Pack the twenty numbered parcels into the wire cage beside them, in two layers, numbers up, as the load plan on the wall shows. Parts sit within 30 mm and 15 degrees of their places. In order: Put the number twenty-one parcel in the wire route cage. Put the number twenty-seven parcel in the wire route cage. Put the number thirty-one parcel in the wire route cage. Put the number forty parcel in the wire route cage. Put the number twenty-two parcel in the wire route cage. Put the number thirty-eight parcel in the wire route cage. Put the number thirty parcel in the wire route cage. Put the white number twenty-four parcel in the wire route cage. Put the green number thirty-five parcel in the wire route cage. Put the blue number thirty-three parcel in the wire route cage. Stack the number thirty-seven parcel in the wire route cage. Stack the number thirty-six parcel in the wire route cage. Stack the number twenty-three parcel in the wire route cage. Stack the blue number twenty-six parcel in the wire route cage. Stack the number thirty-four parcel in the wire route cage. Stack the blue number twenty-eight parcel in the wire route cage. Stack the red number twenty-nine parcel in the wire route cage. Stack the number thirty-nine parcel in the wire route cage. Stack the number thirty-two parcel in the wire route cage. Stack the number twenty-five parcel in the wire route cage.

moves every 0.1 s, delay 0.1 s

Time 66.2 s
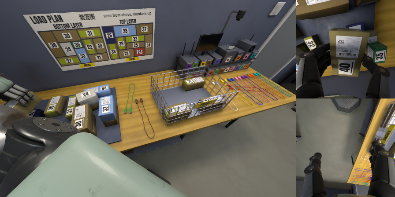C549 R614555276499600500447499585126t500425645i523574647m500574647r477574647e610486201 L341602338499600500401499511072t500548645i523458647m500458646r477458646e380505276 E529549

L545482516500527500500
L545484516500527499500
L546486516500528499500
L547488517500528500500
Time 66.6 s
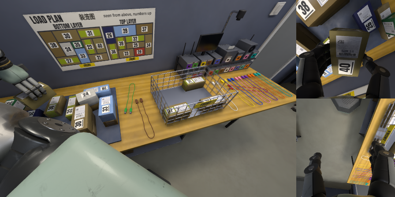C549 R614555276499600500447499584126t500425645i523574647m500574647r477574647e610486201 L361595345500600500414500552072t500548645i523458647m500458646r477458646e386497277 E529549

L547490517500527500500
L548492517500528499500e503500509
L548493517500528499500e501502511
L547494517500528500500e505499515
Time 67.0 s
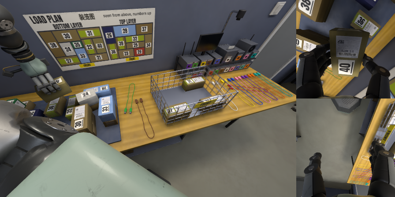C549 R614555276499600500447499585126t500425645i523574647m500574647r477574647e610486201 L381592353500600500444500583072t500548645i523458647m500458646r477458646e389495281 E529549

L548495517500528500500e504502518
L549497518500529500500e505504520
L548498517500529500500e511499522
L548498517500528499500e516495523
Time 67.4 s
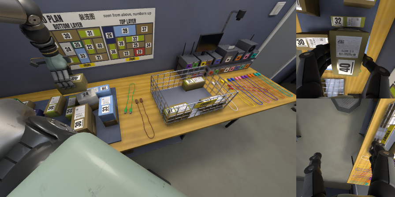C549 R614555276499600500447499584126t500425645i523574647m500574647r477574647e610486201 L403591361499600499484500599072t500548645i523458647m500458646r477458646e392495289 E529549

L548498517500528499500
L548499517501528500500e517499526
L548498517501528500500e515503527
L548498517500528499500e520501527
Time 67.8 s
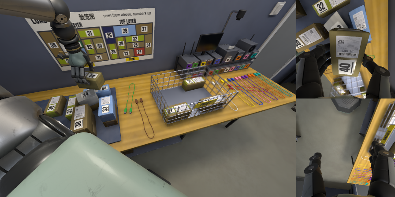C549 R614555276499600500447499585126t500425645i523574647m500574647r477574647e610486201 L424591369499600500528500596072t500548645i523458647m500458646r477458646e400494301 E529549

L545499516500527499500e521502527
L542499515500525499500e521503525
L535498512500521499500e518505521
L527498509501516500500e514504516
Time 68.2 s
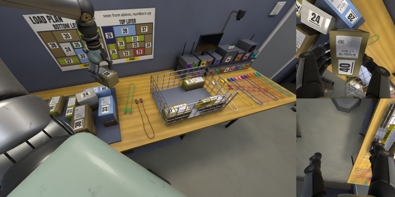C549 R614555276499600500447499584126t500425645i523574647m500574647r477574647e610486200 L442591376499600499561501579072t500548645i523458647m500458646r477458646e409495311 E529549

L516499505501509500500
L507498501500504499500
hold
hold
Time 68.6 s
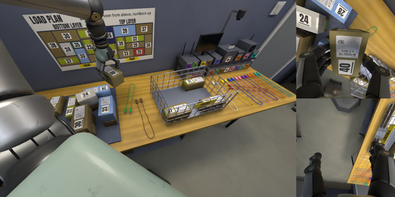C549 R613555276499600500447499584126t500425645i523574647m500574647r477574647e610486200 L447591378500600499568501573072t500548645i523458647m500458646r477458646e412495313 E529549

hold
hold
B501499499
B505496493
B513489480
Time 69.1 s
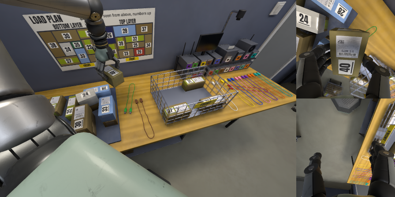C549 R614555276499600500447499584126t500425645i523574647m500574647r477574647e611486200 L447592378500600499568500573072t500548645i523458647m500458646r477458646e413496314 E529549

B522480466
B530471453
B536465443
L504498498501500501500 B541460434
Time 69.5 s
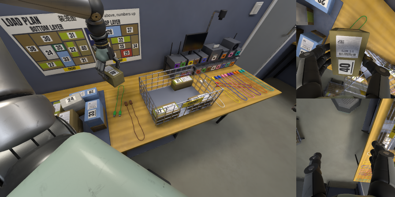C549 R615555276500600500447500585126t500425645i523574647m500574647r477574647e614486199 L448592378500600499568500573072t500548645i523458647m500458646r477458646e419495317 E529549

B544457429
B544456428
B543457429
B541460434
